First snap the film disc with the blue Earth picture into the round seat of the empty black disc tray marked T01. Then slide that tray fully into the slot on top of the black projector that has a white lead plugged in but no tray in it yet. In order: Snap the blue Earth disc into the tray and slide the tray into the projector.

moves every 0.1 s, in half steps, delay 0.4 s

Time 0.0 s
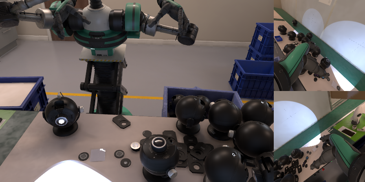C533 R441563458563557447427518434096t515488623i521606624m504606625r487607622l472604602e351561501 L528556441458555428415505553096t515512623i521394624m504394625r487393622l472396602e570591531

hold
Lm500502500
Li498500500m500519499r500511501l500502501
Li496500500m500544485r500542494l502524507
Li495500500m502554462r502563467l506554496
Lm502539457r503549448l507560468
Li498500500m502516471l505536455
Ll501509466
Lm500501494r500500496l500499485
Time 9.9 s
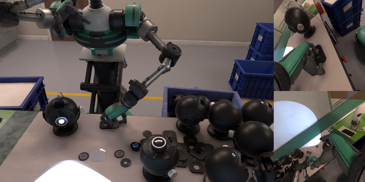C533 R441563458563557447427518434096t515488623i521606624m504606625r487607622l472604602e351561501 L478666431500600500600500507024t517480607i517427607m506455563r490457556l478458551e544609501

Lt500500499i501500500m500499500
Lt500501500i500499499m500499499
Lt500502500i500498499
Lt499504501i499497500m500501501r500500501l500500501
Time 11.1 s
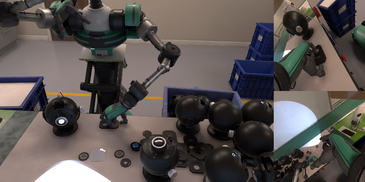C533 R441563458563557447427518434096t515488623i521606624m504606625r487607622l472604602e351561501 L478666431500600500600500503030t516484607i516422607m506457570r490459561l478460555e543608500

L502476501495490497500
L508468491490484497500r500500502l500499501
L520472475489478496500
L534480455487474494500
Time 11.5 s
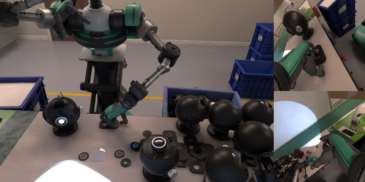C533 R441563458563557447427518434096t515488623i521606624m504606625r487607622l472604602e351561501 L478666431500600500600500503030t516484607i516422607m506456574r490459564l479462559e543608500

L544488442484470495500
L547492433483468494500
L548492431483468494500
L548490431481468493500
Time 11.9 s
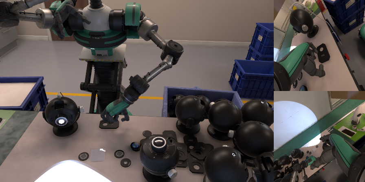C533 R441563458563557447427518434096t515488623i521606624m504606625r487607622l472604602e351561501 L483660425504600492598498518030t516484607i516422607m506456574r490459566l479461560e547606502

L550490432481468493500
L548490431481468493500e496488491
L548492431483468494500
L537494446486476496500
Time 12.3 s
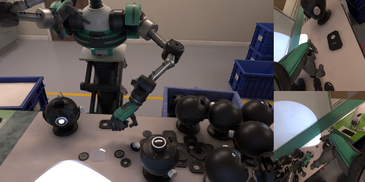C533 R441563458563557447427518434096t515488623i521606624m504606625r487607622l472604602e351561501 L492658413510598483593497538030t516484607i516422607m506456574r490459566l479461560e547605502

L518496474492488498500
hold
hold
hold
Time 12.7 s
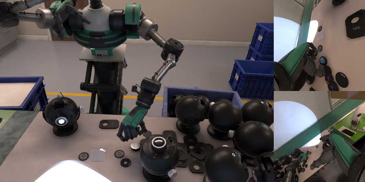C533 R441563458563557447427518434096t515488623i521606624m504606625r487607622l472604602e351562501 L503656398519595474582499558030t516484607i516422607m506456574r490459566l479461560e546603500

L503522499
L503540499
L500540500
L500524500
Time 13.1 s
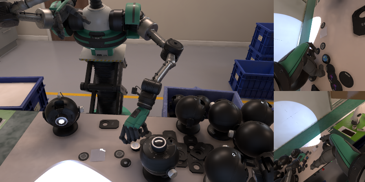C533 R441563458563557447427518434096t515488623i521606624m504606625r487607622l472604602e351561501 L504656397520594473580500560030t516484607i516422607m506456574r490459566l479461560e546603500

L500512500
hold
hold
hold
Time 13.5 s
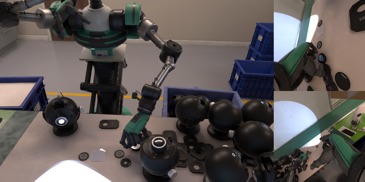C533 R441563458563557447427518434096t515488623i521606624m504606625r487607622l472604602e351562501 L504662396520594473580500560030t516484607i516422607m506456574r490459566l479461560e544605500

Lt501495499i501505500
Lt501489499i501511500
Lt500498500i500502500r500500499
Lt500497499i500502499m500500497r500500497l500500497
Lt500502500i500502500m501500500r500501500l500500499
Lt500499499i501505499m500500498r500500499l500500499
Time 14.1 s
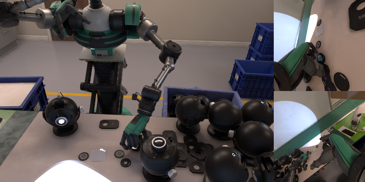C533 R441563458563557447427518434096t515488623i521606624m504606625r487607622l472604602e351561501 L504663396520594473580500560029t516483607i516423607m506456574r490459566l479461560e544606500

Lm500500497r500500497l501500498
Lt501496499i501504499
Lm500500497r500500497l501499498
Lm500500497r500500497l500500498
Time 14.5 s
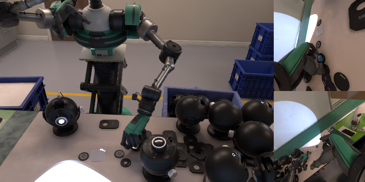C533 R441563458563557447427518434096t515488623i521606624m504606625r487607622l472604602e351561501 L504663396520594473580500560021t516479606i517429607m507456573r490460565l478461558e544606500

Lt500498500i500505499m500500497l500500498
Lm500500497r499499497l500500498
hold
hold
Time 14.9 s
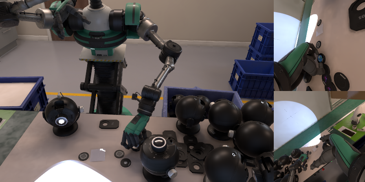C533 R441563458563557447427518434096t515488623i521606624m504606625r487607622l472604602e351561501 L504663396520594473580500560020t517478606i517430608m506456569r491460562l479460556e544606500

L500494500i501505498m500499499r500499499l500499499
L497488505500498500500
L482478522498490499500t500497499i501505499r500499499
L466472540498484499500t500497499i500503500
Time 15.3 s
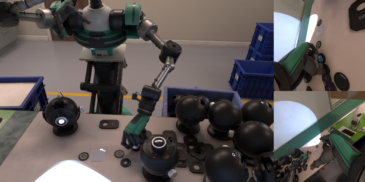C533 R441563458563557447427518434096t515488623i521606624m504606625r487607622l472604602e351561501 L504663396520594473580500560020t517478606i517430608m506456566r490459558l479460553e544606500

L453476556500482500500t500499500i499499501m500501510r500502509l501502507
L446488563501480498500i500499501r500502509
L448498560501482498500t501499501i500498501m500500506r500501504l500501503
L468500534500490500500m500500502r500500502l500500502
